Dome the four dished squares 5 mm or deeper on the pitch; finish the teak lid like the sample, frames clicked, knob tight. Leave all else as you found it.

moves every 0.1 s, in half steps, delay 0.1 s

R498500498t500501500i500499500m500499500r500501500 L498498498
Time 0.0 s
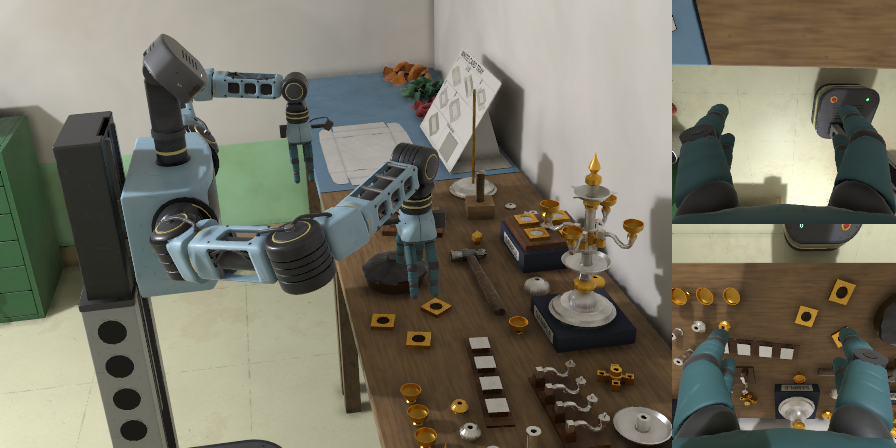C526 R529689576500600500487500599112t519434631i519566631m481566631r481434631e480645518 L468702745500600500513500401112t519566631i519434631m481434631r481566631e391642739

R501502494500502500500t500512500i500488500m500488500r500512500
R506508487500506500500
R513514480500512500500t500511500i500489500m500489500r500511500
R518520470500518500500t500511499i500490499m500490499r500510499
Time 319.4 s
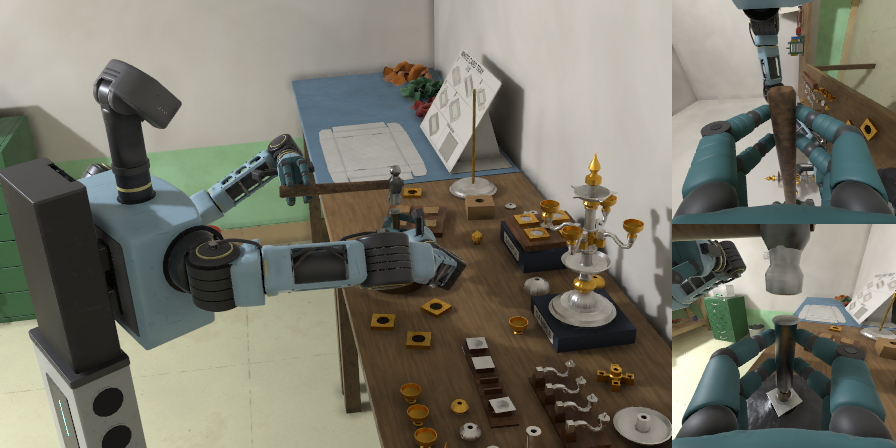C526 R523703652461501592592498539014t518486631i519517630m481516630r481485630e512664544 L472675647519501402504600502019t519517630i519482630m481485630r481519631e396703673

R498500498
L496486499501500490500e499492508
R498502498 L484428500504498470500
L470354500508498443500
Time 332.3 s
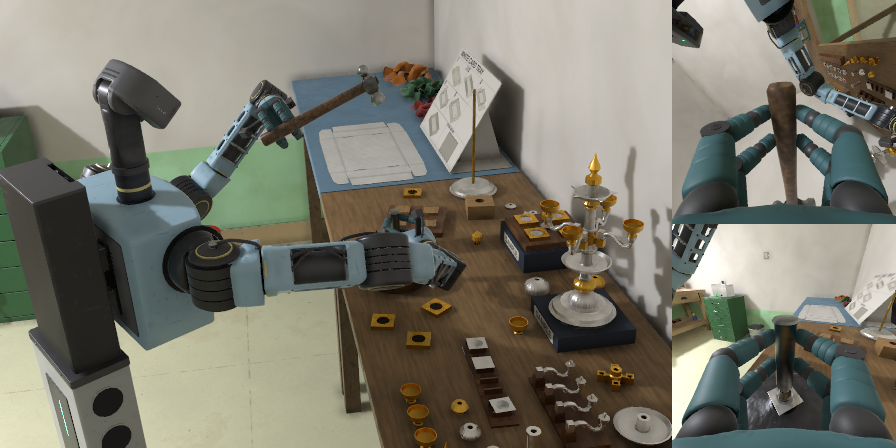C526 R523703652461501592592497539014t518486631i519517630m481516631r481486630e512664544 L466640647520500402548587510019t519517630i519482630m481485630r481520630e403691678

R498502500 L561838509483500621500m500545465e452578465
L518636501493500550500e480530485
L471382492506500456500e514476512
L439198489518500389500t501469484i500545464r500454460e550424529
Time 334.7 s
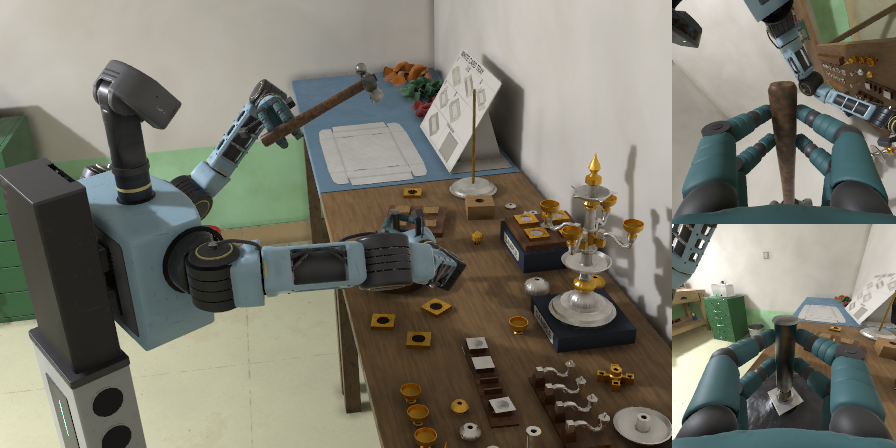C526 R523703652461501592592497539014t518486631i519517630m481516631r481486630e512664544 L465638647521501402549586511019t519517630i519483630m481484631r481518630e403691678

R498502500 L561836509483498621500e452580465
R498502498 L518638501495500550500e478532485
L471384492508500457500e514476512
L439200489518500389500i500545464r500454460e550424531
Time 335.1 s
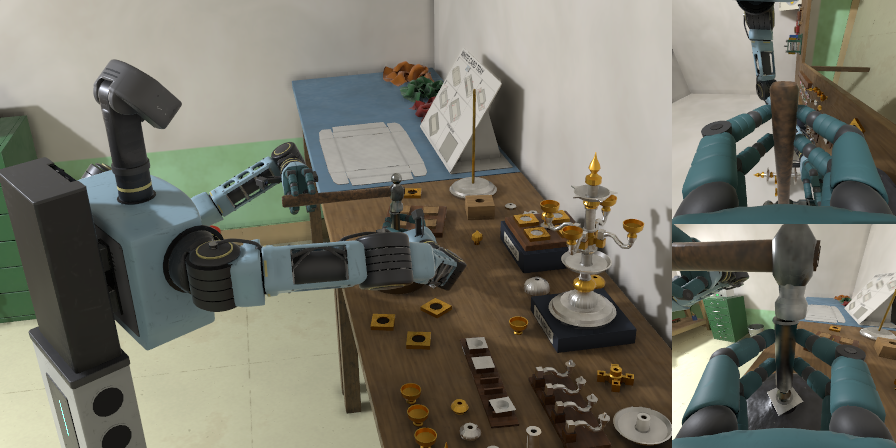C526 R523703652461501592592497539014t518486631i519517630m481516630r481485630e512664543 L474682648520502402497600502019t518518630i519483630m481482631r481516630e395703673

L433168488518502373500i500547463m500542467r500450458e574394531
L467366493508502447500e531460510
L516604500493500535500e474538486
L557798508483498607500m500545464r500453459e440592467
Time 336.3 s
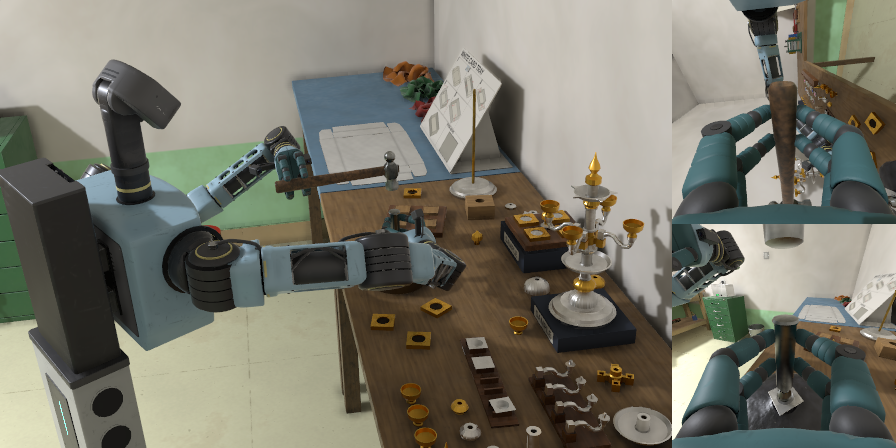C526 R523703652461501592592497539014t518486631i519517630m481516631r481486630e512664544 L472673648520503402507600505019t519517630i519482630m481485630r481519630e396701675

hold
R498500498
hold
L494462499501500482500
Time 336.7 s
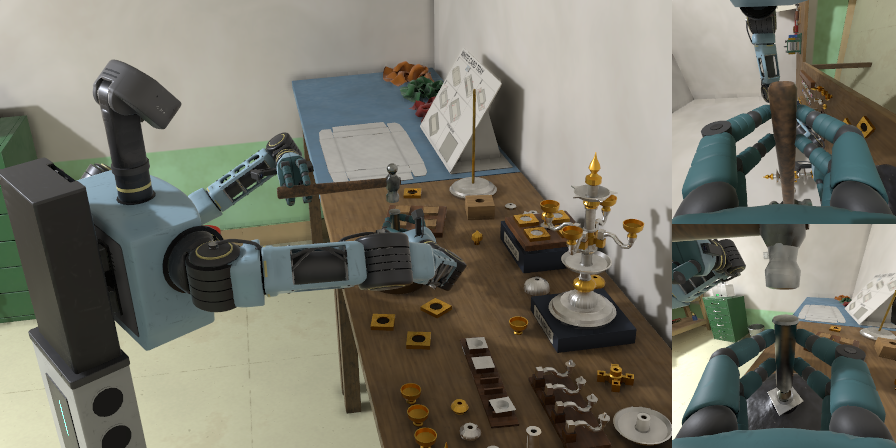C526 R523703652461501592592497539014t518486631i519517630m481516631r481486630e512664544 L472675648520503402504600504019t519517630i519482630m481485630r481519630e395702675

L484398496502502458500
L468312495507502424500e542452514
L452232493511502393500e568412522
L462308495509500421500
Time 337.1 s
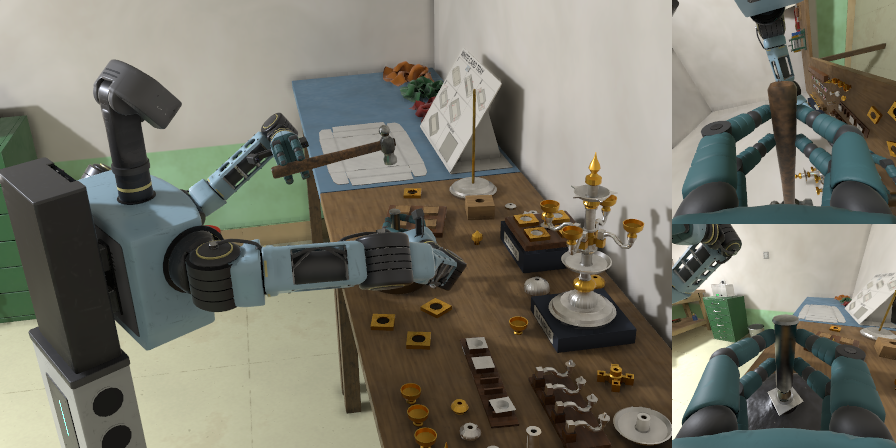C526 R523703652461501592592497539014t518486631i519517630m481516630r481486630e512664544 L469656648520501402529596506019t519517630i519482630m481485630r481519630e398699676

L499512496498500500500
R496502497 L540728502488500581500
R498502500 L568854508482500629500e445594462
L542754504487502591500e463556475
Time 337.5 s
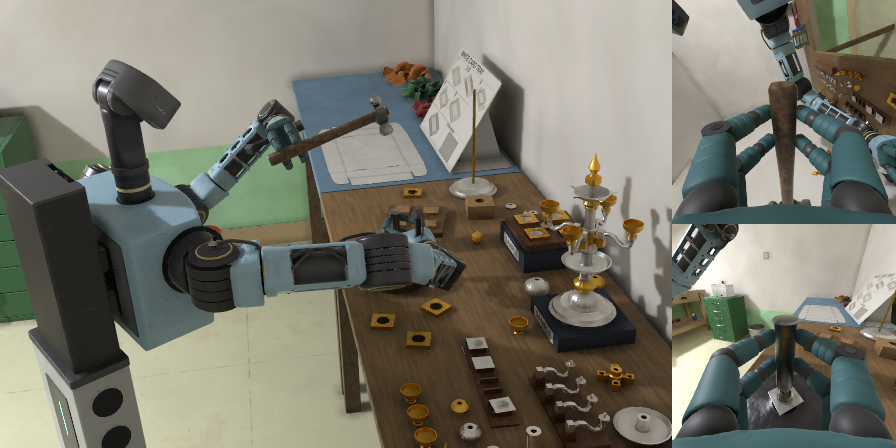C526 R523703652461501592592497539014t518486631i519517630m481516631r481486630e512664544 L471660648520500402525597505019t519517630i519482630m481484630r481518630e401696676

L493508495500500502500e492502503
L452276493514498417500e529448524
L432152492518498371500m500545465e568400534
L447252492
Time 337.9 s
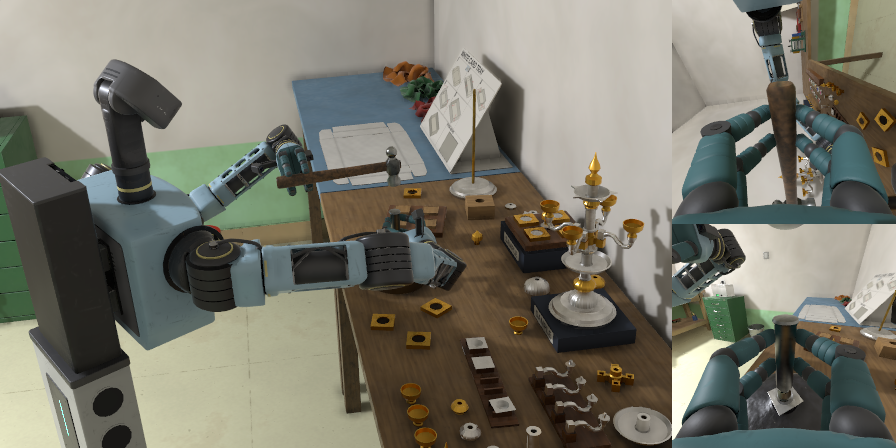C526 R523703652461501592592497539014t518486631i519517630m481516631r481486630e512664544 L471660648520500402524597505019t519517630i519482630m481485630r481519630e397701675

L489488494499502492500
L538716501489500577500e451572477
L568850508482500627500e445588464
L542752504
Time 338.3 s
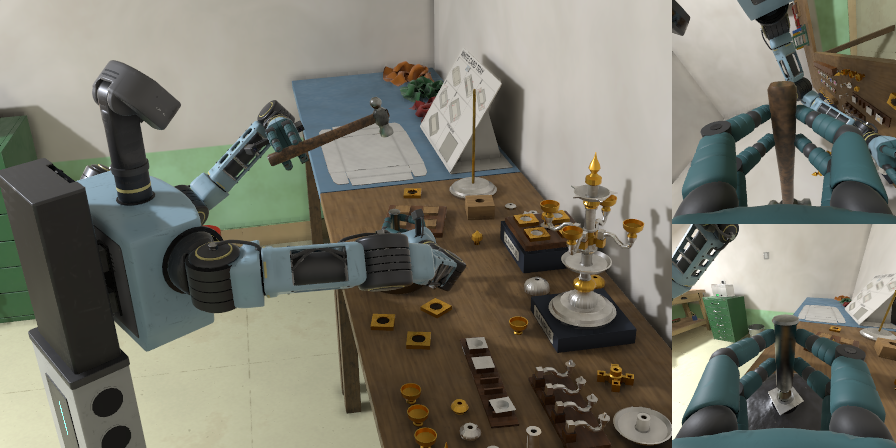C526 R523703652461501592592497539014t518486631i519517630m481516631r481486630e512664544 L471660648520500402525597505019t519517630i519482630m481484630r481518630e400696676

L492506497500500502500
L452274493514498417500
L432152492519498369500e568400534
L447252492514500403500
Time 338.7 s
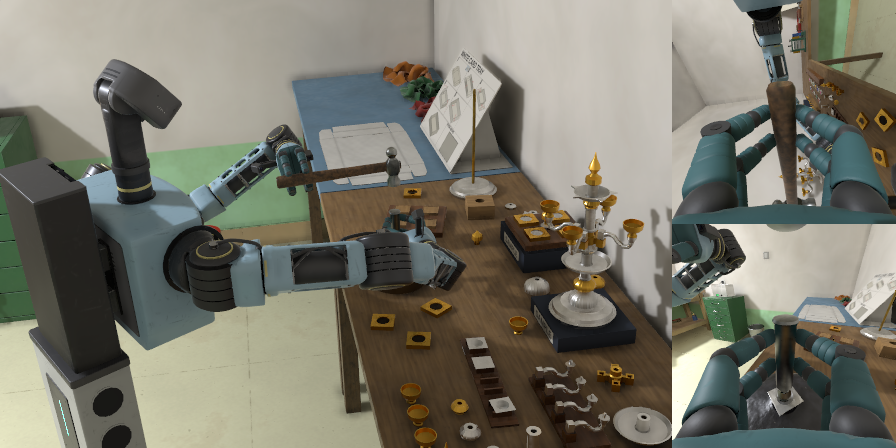C526 R523703652461501592592497539014t518486631i519517630m481516631r481486630e512664544 L471660648520500402523597505019t519517630i519482630m481485630r481519630e397701674

L491488495499502492500
L538716501487500577500
L568848508480500626500e447590464
L542750502487502591500
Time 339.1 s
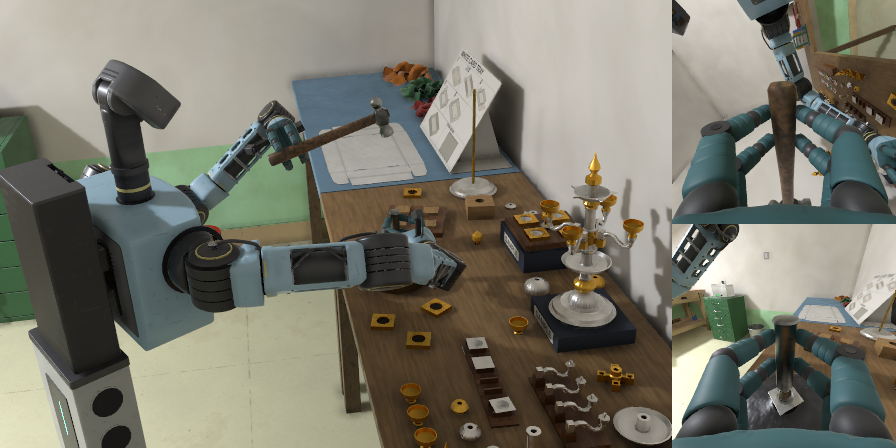C526 R523703652461501592592497539014t518486631i519517630m481516631r481486630e512664544 L471660648520500402525597505019t519517630i519482630m481484630r481518630e400696676

R498504498 L492506497502500502500
R497502495 L450274493514498417500
L432152492519498369500e568398536
R496500497 L447252492514500403500e555420524
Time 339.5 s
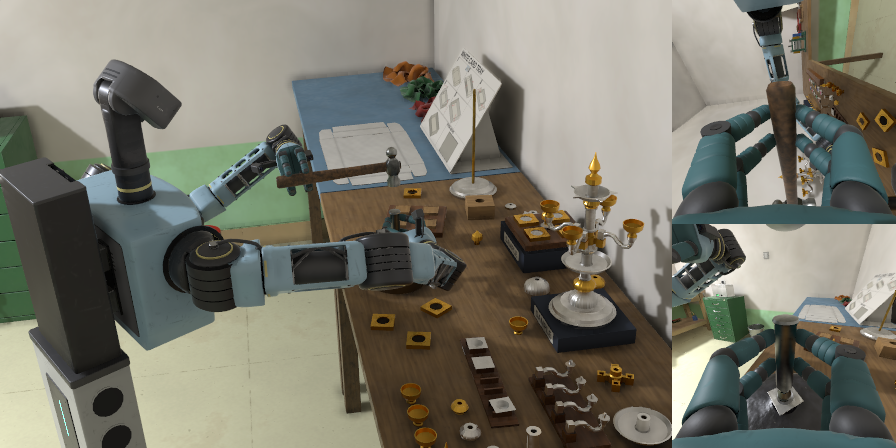C526 R523703652461501592592497539014t518486631i519517630m481516631r481486630e512664544 L471660648520500402523597505019t519517630i519482630m481485630r481519630e397701674

R498500498 L490488497501500492500e500498502
L538716501487500577500e451572477
R498502500 L568850508480500626500e447590462
R498504500t501529483r499542467 L542752502487502591500
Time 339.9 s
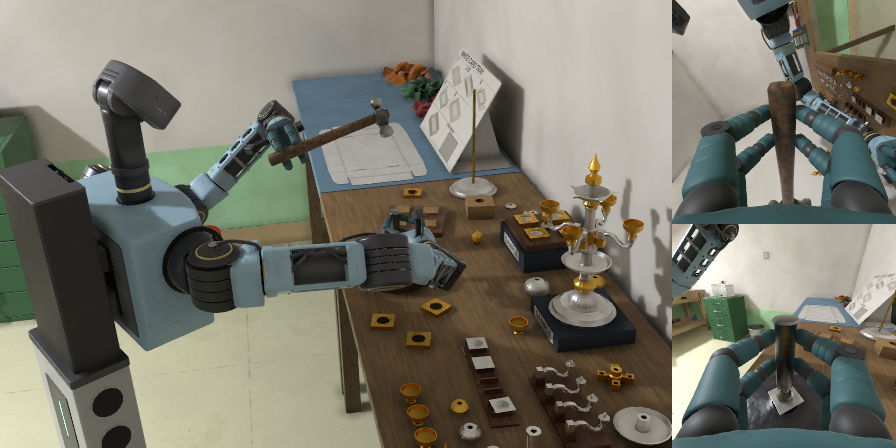C526 R523703652461501592592497539014t518486631i519517630m481516631r481486630e512664544 L471660648520500402525597505019t519517630i519482630m481484630r481518630e400696676

L493506495502500502500
R497502495 L452274493514498417500e531448525
L432152494519498369500e568398536
R496500497 L447252492512500403500e555420524
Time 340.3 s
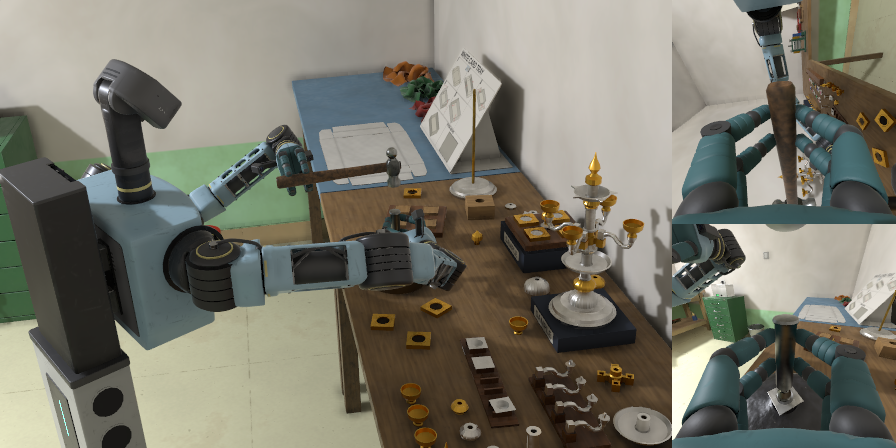C526 R523703652461501592592497539014t519486631i519517630m481516630r481486630e512664544 L472668648520500402514599503019t519516630i519481630m481485630r481519630e397701674

L489486494499502492500
L538714501489500577500
R498502500 L566848507482500627500e447590464
L542752504487502591500
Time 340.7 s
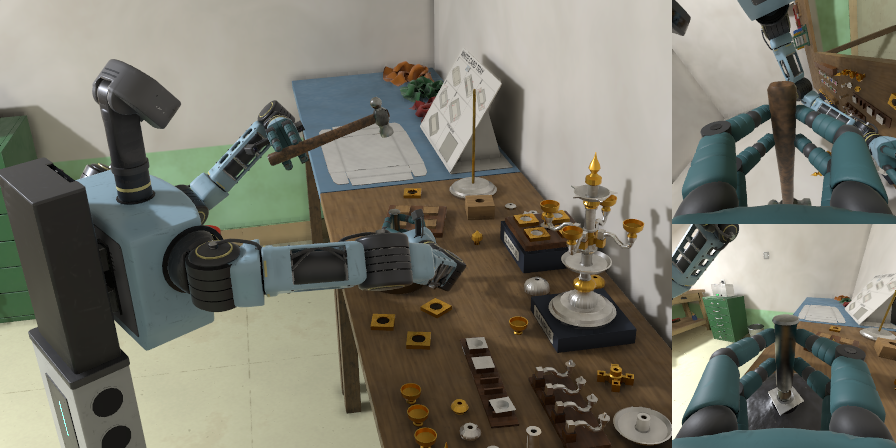C526 R523703652461501592592497539014t519486631i519517630m481516631r481486630e512664544 L471660648520500402525597505019t519516630i519482630m481484630r481518630e400696676

R498504498 L493506495500500502500
R497502495 L452274493514498417500
L432152492521496370500e568398536
R496500497 L447254492514500403500
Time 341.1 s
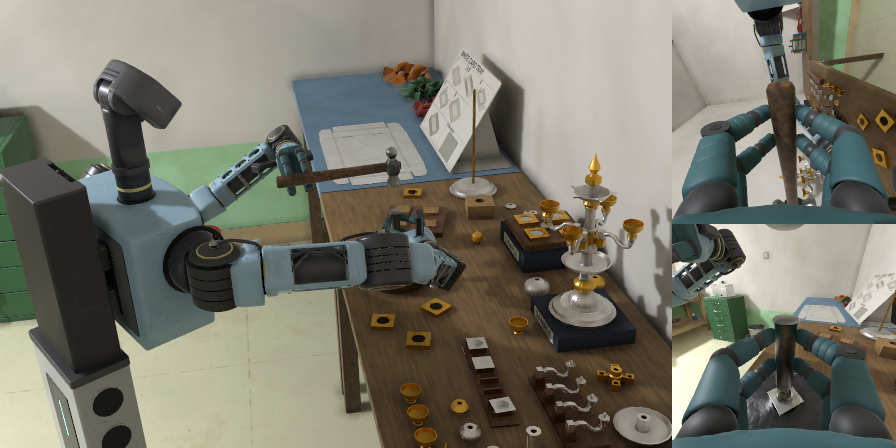C526 R523703652461501592592497539014t519486631i519517630m481516631r481486630e512664544 L471660648520500402523597504019t519517630i519482630m481485630r481519630e397701674

L490488497499502492500
R498502500 L538716501487502577500e451570477
L568848508480500626500e445588464
L542750502487500591500e465554475
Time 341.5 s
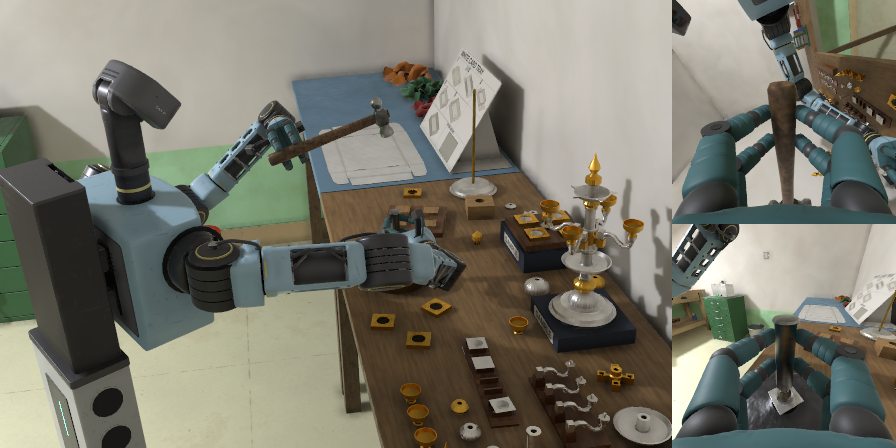C526 R523703652461501592592497539014t519486631i519517630m481516630r481485630e512664544 L471660648519499402525597504019t519516630i519482630m481484630r481518630e400696676

L492506497502500502500e496502501
R497502495 L469376494510500455500
L482430495508500475500
L502530498499500508500
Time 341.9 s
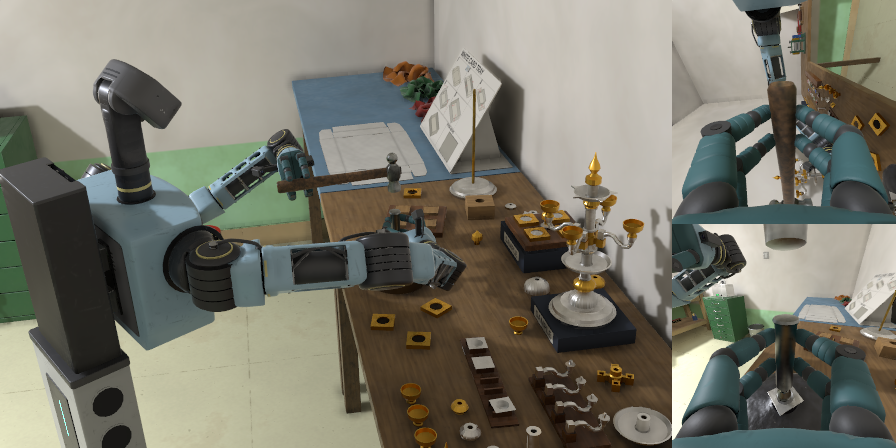C526 R523703652461501592592497539014t519486631i519517630m481516631r481486630e512664544 L471668648519501402513599503019t519517630i519482630m481484630r481518630e397701674

L510560501495500520500
L504532501
hold
L498500498503500496500
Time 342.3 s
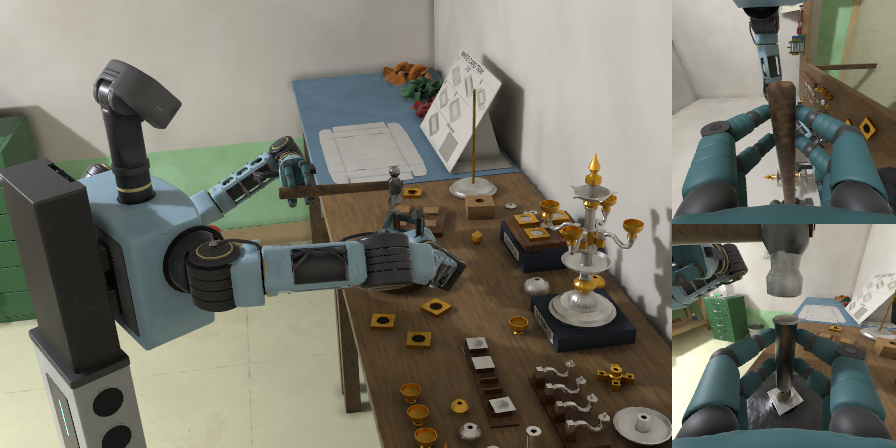C526 R523703652461501592592497539014t519486631i519517630m481516631r481486630e512664544 L473676648519500402504600501019t519516630i519481630m481484630r481518630e396702674

hold
hold
L484426498504500470500
L470348498508498443500
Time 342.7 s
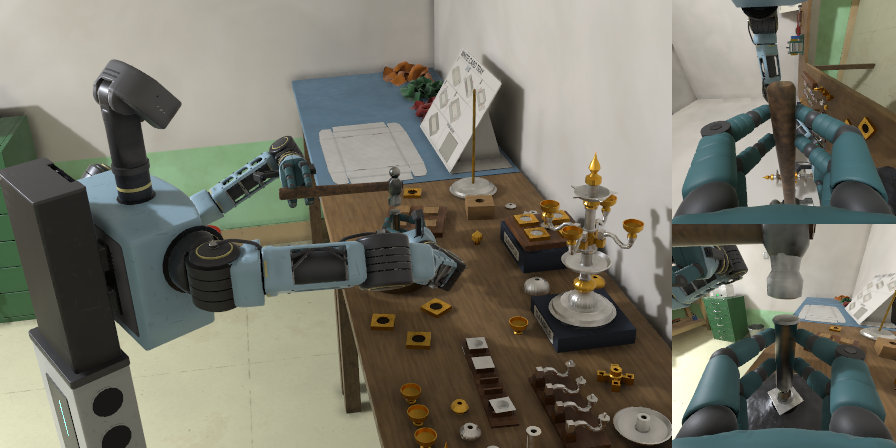C526 R523703652461501592592497539014t519486631i519517630m481516631r481486630e512664544 L473676648519501402504600502019t519516630i519481630m481484630r481518630e396702674

L454252496514498405500e551428525
L449236493513500395500e565406525
L479400495504500456500
L520622501492500541500
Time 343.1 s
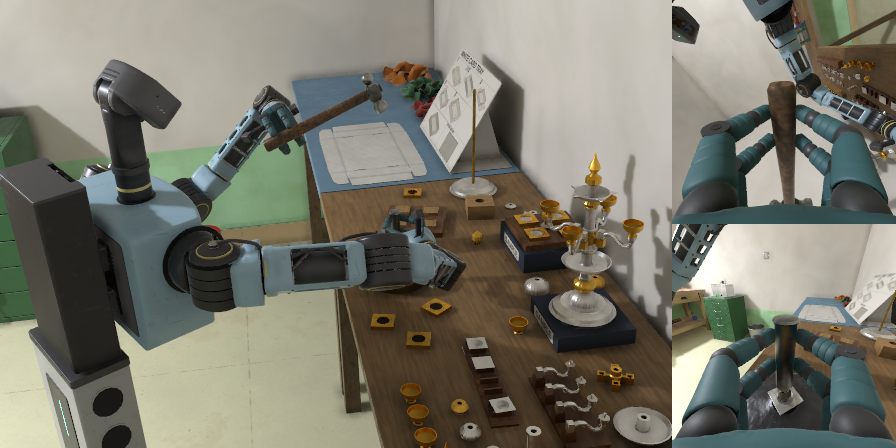C526 R523703652461501592592497539014t519486631i519517630m481516631r481486630e512664544 L466639647520500402549586510019t519517630i519482630m481484630r481518630e403693677

L557806508484498611500e440592469
L561840511485500623500e452576467
L518638501495500548500e477528489
L471384492508500457500e512474514
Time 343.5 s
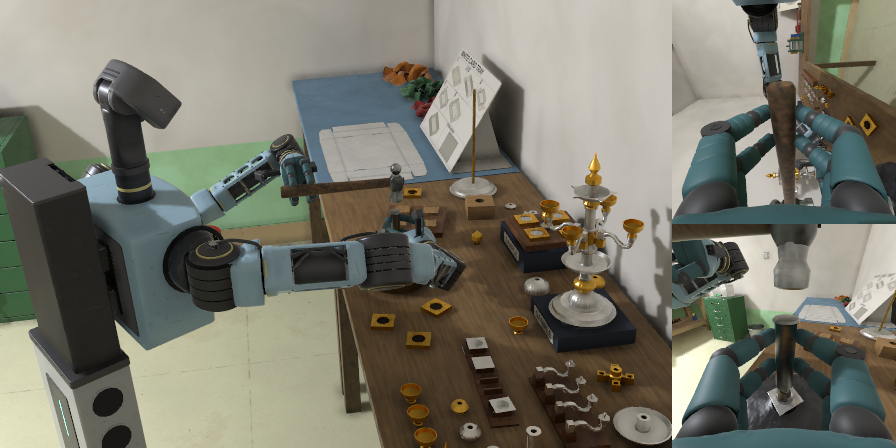C526 R523703652461501592592497539014t519487631i519517630m481516630r481485630e512664544 L475681649519501402499600501019t519517630i519482630m481483631r481517630e397702674

L441200488518498389500m500547463r500454461e548424531
L433170488518500375500t500472485i500547462m500543466r500450459e570398530
L467366493508502447500e533458511
R498500498 L514604500493500535500e475538488
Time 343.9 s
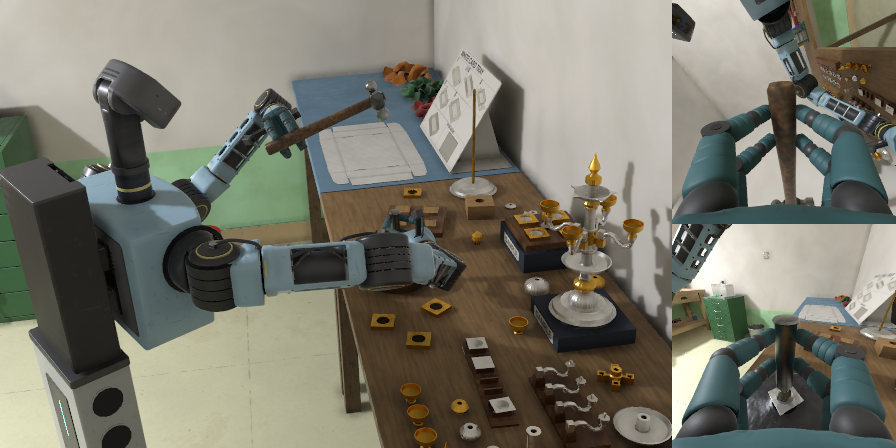C526 R523703652461501592592497539014t519486631i519517630m481516631r481486630e512664544 L467640647520500402548587510019t519517630i519482630m481485630r481519630e402693677

R498502500 L555798508483498607500m500545464e442590469
Rt499528484i500458470m500456465 L561838511483498623500e454578465
L518636501495500550500e480530485
L473382492508500457500e514476512
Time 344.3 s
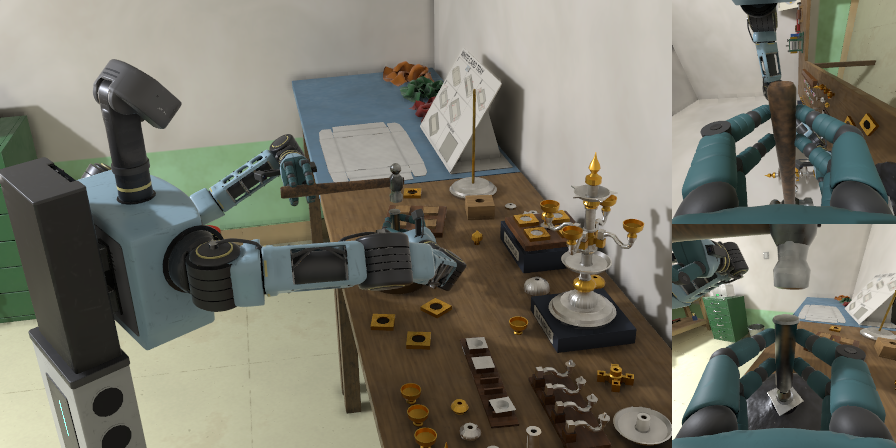C526 R523703652461501592592497539014t519486631i519517630m481516630r481485630e512664544 L474681649520502402499600501019t519518630i519483630m481483631r481517630e396702674

L441198490518500389500t500469484i500545464r500454461e550424529
L435170489518500375500t499471484i500546462m500542467r500450458e570398530
R498500498 L467368493508502447500e531460510
L514606500493500535500e473540488
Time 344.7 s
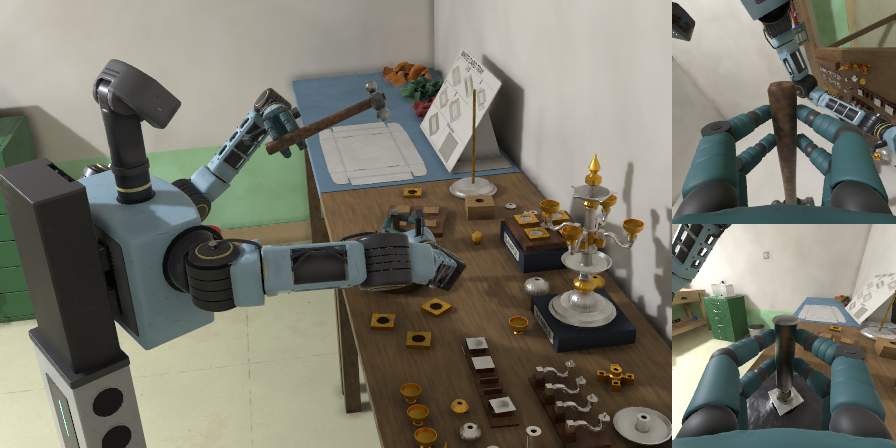C526 R523703652461501592592497539014t518486631i519517630m481516631r481486630e512664544 L467640647520500402547587510019t519517630i519482630m481485630r481519630e402693677

R498502500 L555798508483498607500i500545464m500545465e442590469
L561836511483498621500e454578465
L518636501495500550500e480530485
L471384492508500457500e514476512
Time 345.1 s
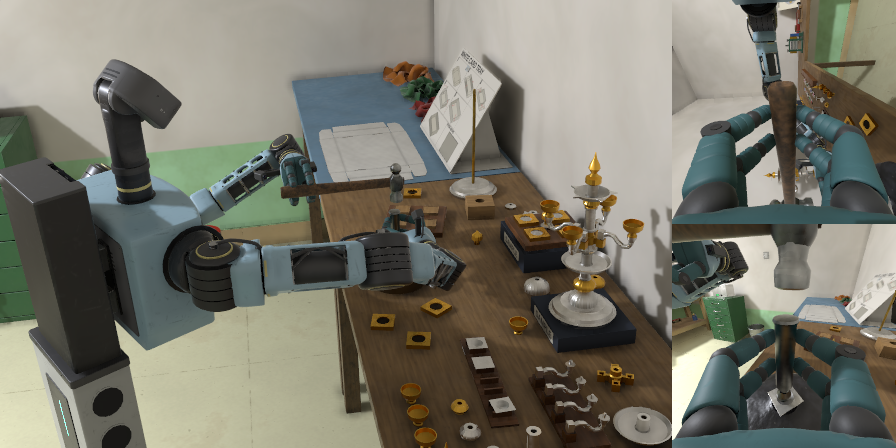C526 R523703652461501592592497539014t518486631i519517630m481516630r481485630e512664544 L475681649520502402498600502019t518518630i519483629m481484630r481518630e396702674

L441200490518500389500m500546463r500454460e550424529
L433168488518502375500t500471485i500547462m500542466r500450459e573396529
L469366494508502447500e531460510
L514604500493500535500e473538488
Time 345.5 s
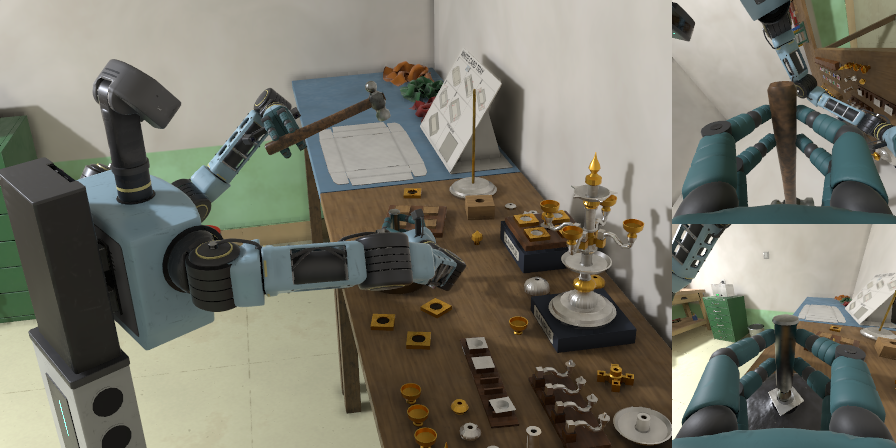C526 R523703652461501592592497539014t518486631i519517630m481516631r481486630e512664544 L467640647520501402547588510019t519517630i519482630m481485630r481519630e402693677

L555798508483498607500t500470484i500545463m500545464r500452460e440592469
R500504500 L561836511483498621500e454578465
R498504498 L518638501495500550500e480530485
L473384492508500457500e514476512
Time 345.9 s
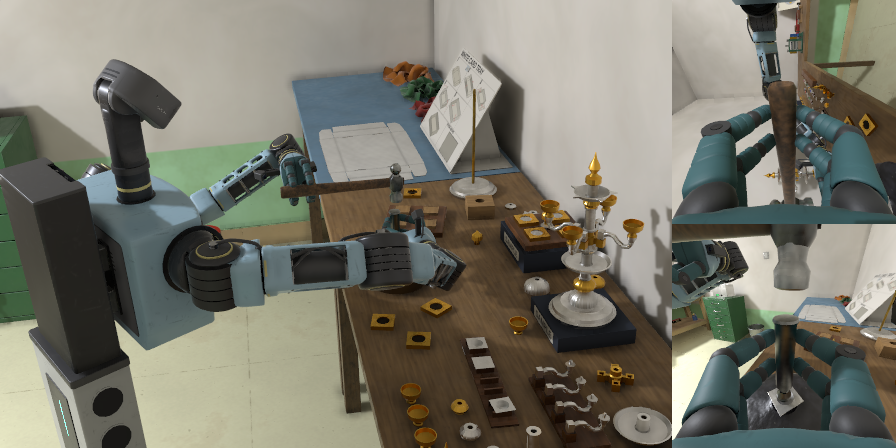C526 R523703652461501592592497539014t518486631i519517630m481516630r481485630e512664544 L474681649520502402498600502019t519518630i519483630m481484630r481518630e397701674

R496502497 L441200490518500389500e550424529
R498500498 L435168489518502373500m500542467e573398529
L469366494508502447500e531460510
L514604500493500535500r500450458e473540488
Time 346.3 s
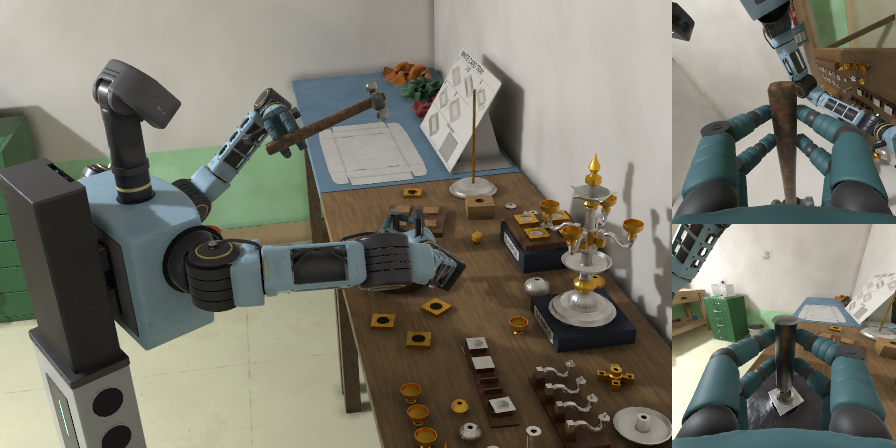C526 R523703652461501592592497539014t518486631i519517630m481516630r481486630e512664544 L467640647520501402547587511019t519517630i519482630m481485630r481519631e402693677

L555798508483498609500m500545465r500452459e440592469
L559836508483498621500e452578465
R498502498 L518638501495500548500e478530487
L475414492506500469500e507484509
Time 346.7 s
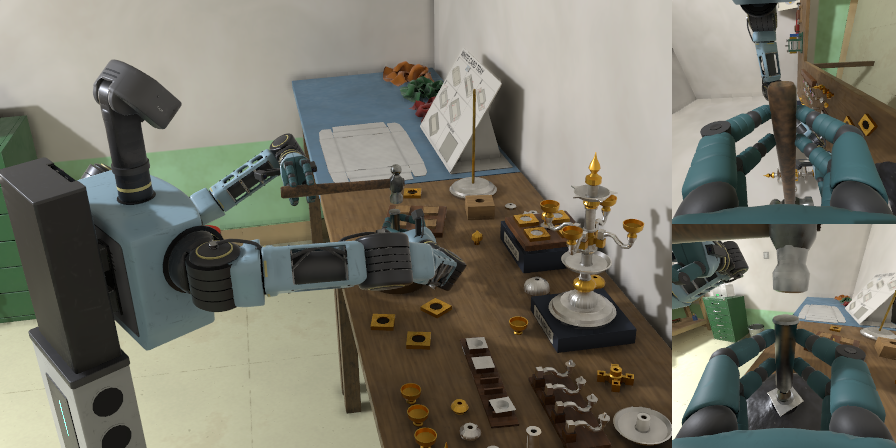C526 R523703652461501592592498539014t518486631i519517630m481516630r481485630e512664544 L475681649520502402498600502019t519518630i519483629m481484631r481518630e397702674

L473386492510500461500i500544464m500547463r500454460e508480513
L492482497503500494500i500546463m500543466r500450458e502496502
R498500498 L508558501497500518500e495510493
L510550503e497508493
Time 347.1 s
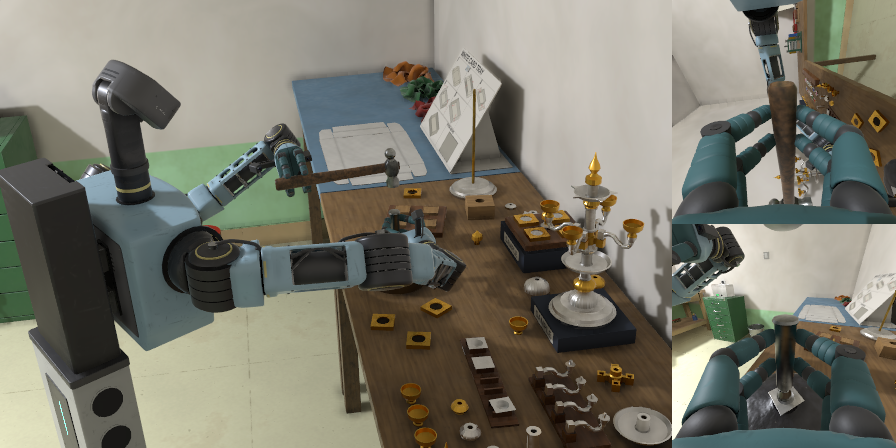C526 R523703652461501592592497539014t518486631i519517630m481516631r481486630e512664544 L472671648520503402509599505019t519517630i519482630m481485630r481519630e396701675

R498502498 Le500502498
hold
hold
R498500498 L498498498
L498488498
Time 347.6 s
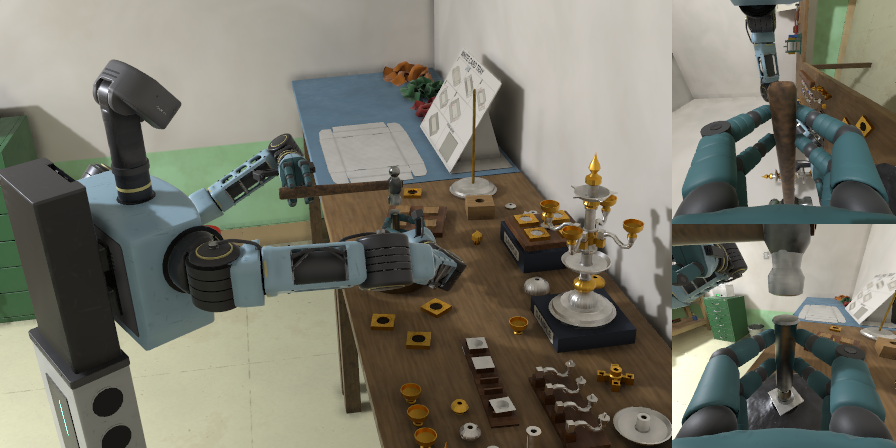C526 R523703652461501592592497539014t518486631i519517630m481516630r481486630e512664544 L473676648520503402503600504019t519517630i519482630m481485630r481519630e396702674

L498468498
R496486497 L498442500
R493462495 L496420499
R475442480 L496416499
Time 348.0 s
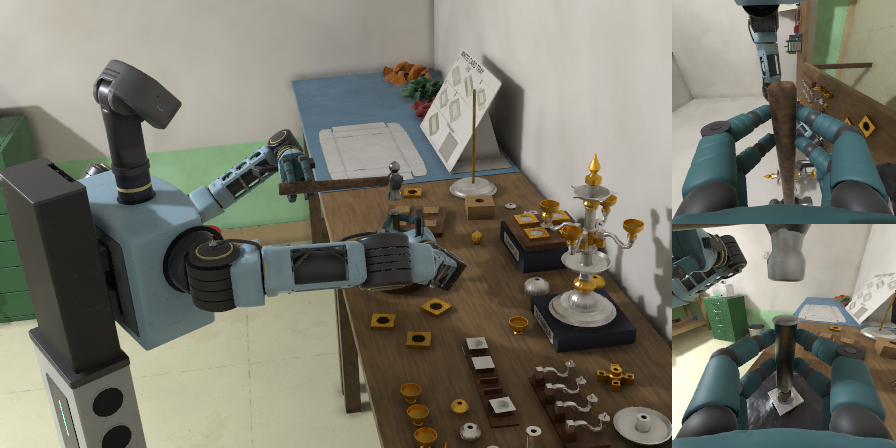C526 R523703652461502592592497539014t518486631i519517630m481516630r481486630e512664543 L473672648520504402503600504019t519517630i519482630m481485630r481519630e397700675

R445432458 L494424497
R415444433 L494444497
R394464418
R383482411 L498486498499500496500
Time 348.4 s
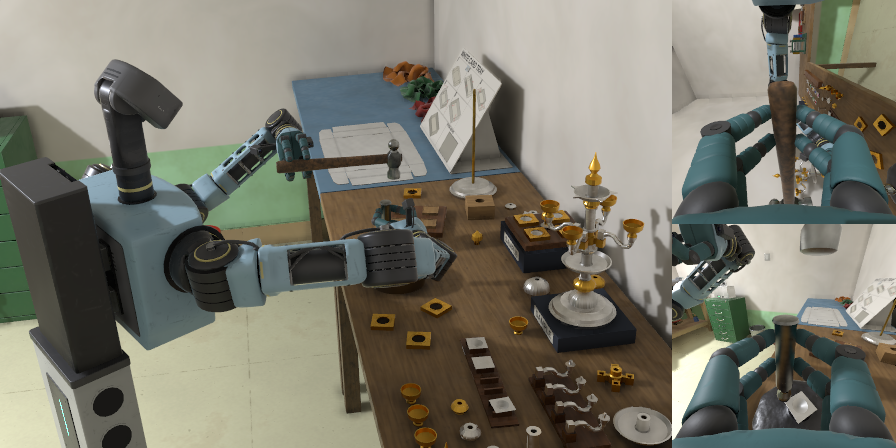C526 R516694647462502592592498538014t518486631i519517630m481516630r481485630e513657532 L473659648520504402503600505019t519517630i519482630m481485630r481519630e400696677

R380492408500498500500 L498496498
R380494408
R381496410
R394496420
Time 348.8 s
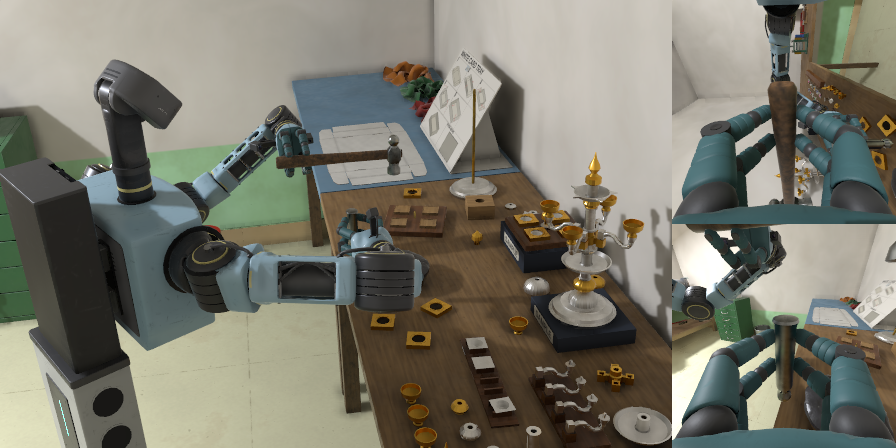C526 R497692632462502593593498538014t518486631i519517630m481516630r481485630e510656513 L473658648520503402503600504019t519517630i519482630m481485630r481519630e400695677

R414498437
R441498459e481504463
R469500479e492498483
R485498492e499496496
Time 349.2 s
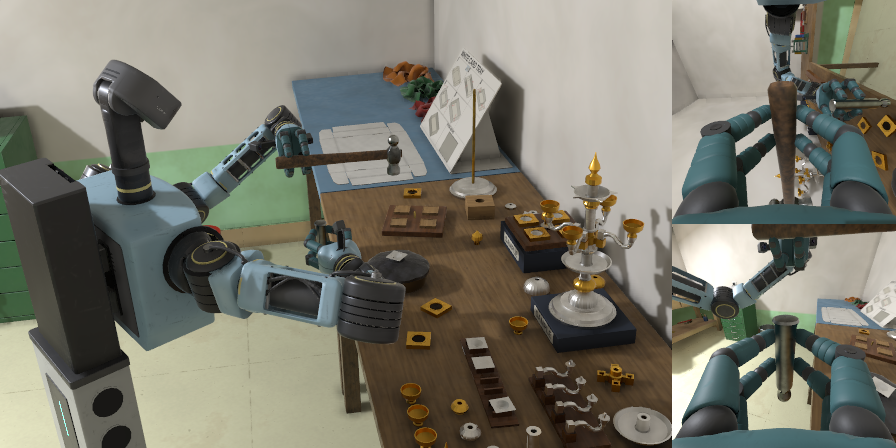C526 R482692620462502592592498538014t518486631i519517630m481516630r481485630e505659500 L473658648520503402504600504019t519517630i519482630m481485630r481519630e400695677

Re501498504
hold
hold
hold
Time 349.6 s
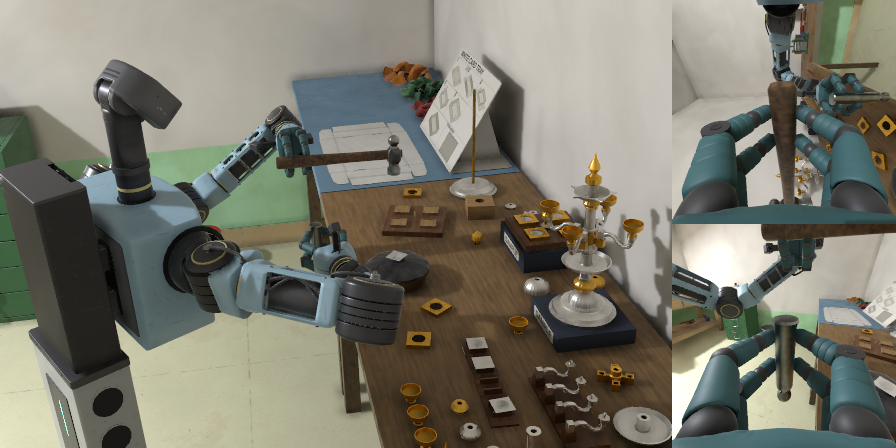C526 R481692619461502592592498539014t518486631i519517630m481516630r481485630e504659499 L473658648520503402503600504019t519517630i519482630m481485630r481519630e401695677

hold
R498500500
hold
R498500498
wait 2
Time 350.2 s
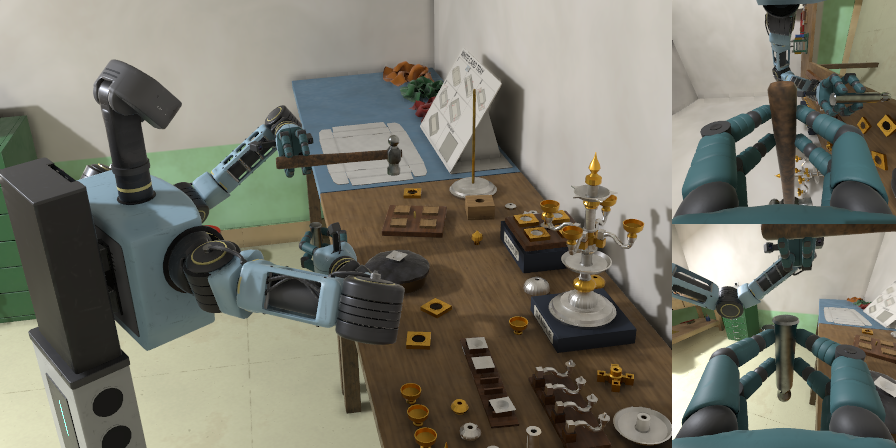C526 R481692619461502592592498539014t518486631i519517630m481516630r481485630e504659499 L473658648520503402503600504019t519517630i519482630m481485630r481519630e400695677

hold
hold
B504495500
B510485500
B517474499
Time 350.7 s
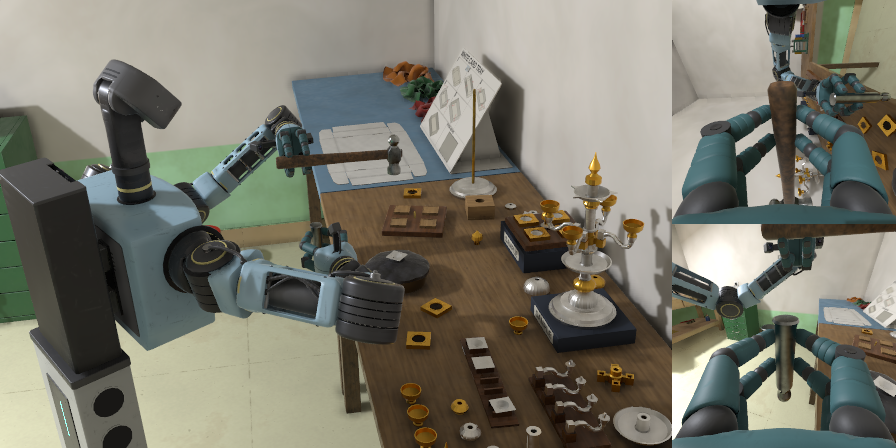C526 R481692619461502592592497539014t518486631i519517630m481516630r481485630e505659499 L473658648520503402504600504019t519517630i519482630m481485630r481519630e401695677

B524464499
B529456499
B533451499
B535447499
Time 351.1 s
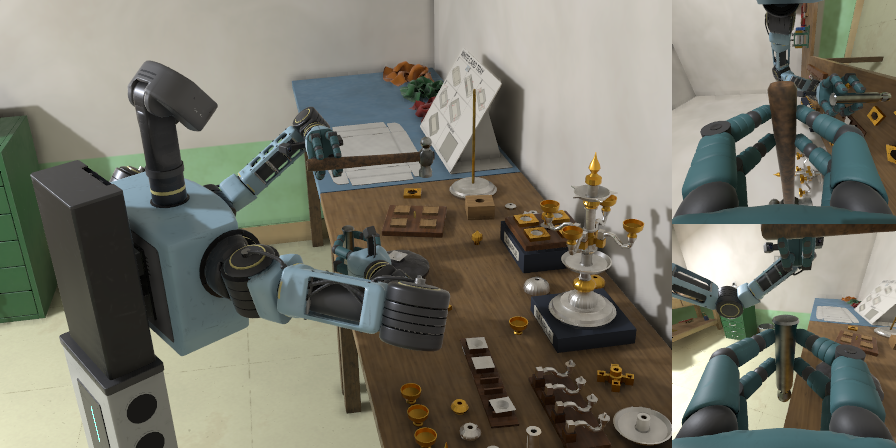C526 R501693613461502592592498539014t518486631i519517630m481516630r481485630e521659493 L493658642520503402503600504019t519517630i519482630m481485630r481519630e418695671

B537446499
Li499546464m499544464 B536446499
B534449498
B530454499
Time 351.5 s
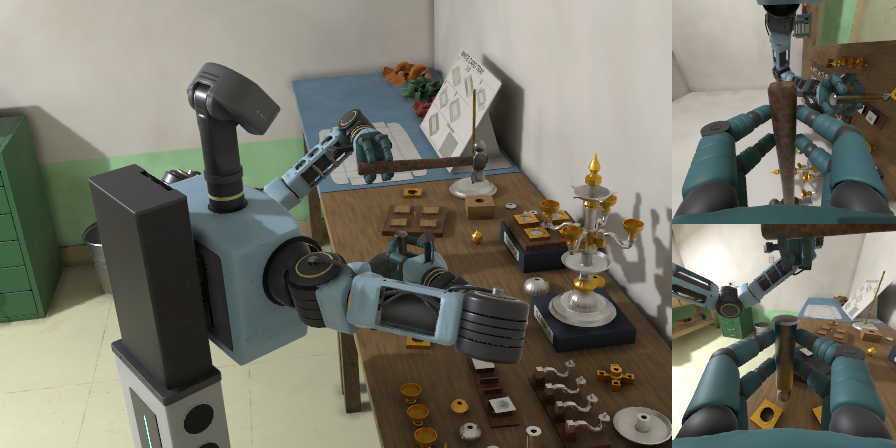C526 R527693604462502592592498538014t518486631i519517630m481516630r481485630e546659484 L519658632519503402503600504019t519517630i519482630m481485630r481519630e443695663

B526462499
B520471500
B513481500
B505492500
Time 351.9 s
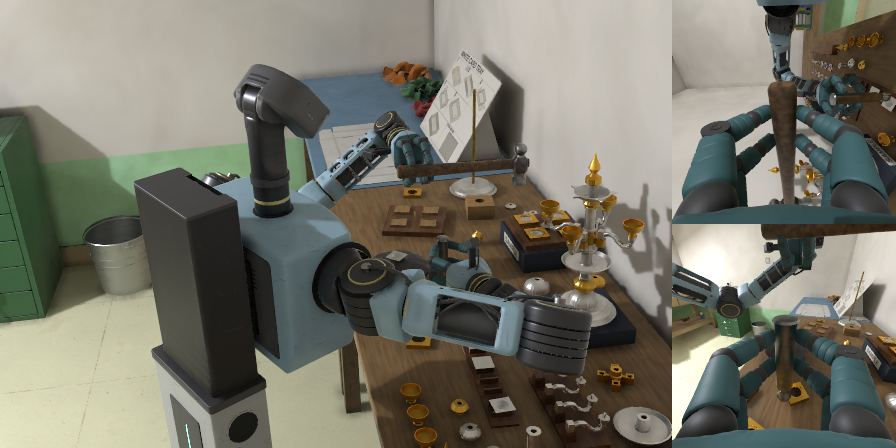C526 R544693597462502592592498538014t518486631i519517630m481516630r481485630e565659478 L537658626519503402503600504019t519517630i519482630m481485630r481519630e463695656

hold
hold
hold
hold
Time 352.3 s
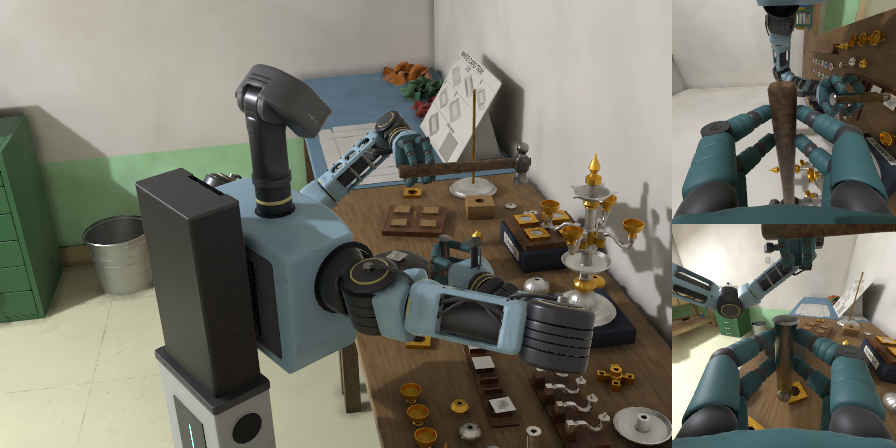C526 R544692597462502592592497538014t518486631i519517630m481516630r481485630e568659477 L536658626519503402504600504019t519517630i519482630m481485630r481519630e465695656

hold
hold
hold
hold
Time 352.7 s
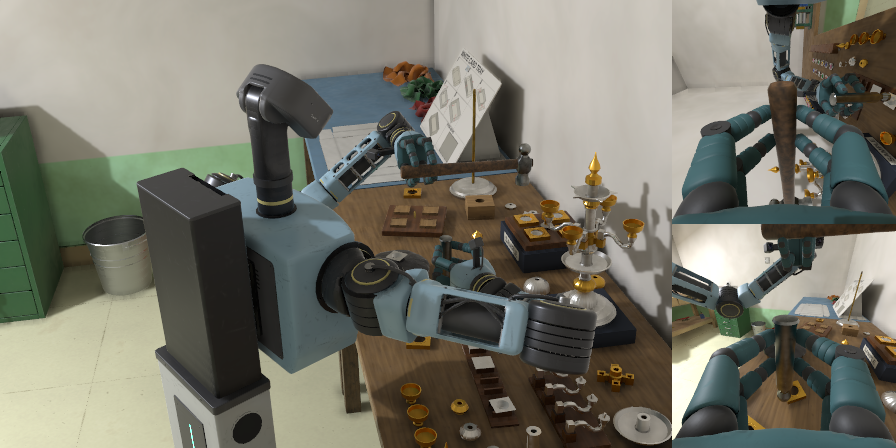C526 R545693597462502592592498538014t518486631i519517630m481516630r481485630e567659477 L537658626519503402503600504019t519517630i519482630m481485630r481519630e465695656

hold
R498498500
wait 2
L510474497509490507500
L527452496516480516500
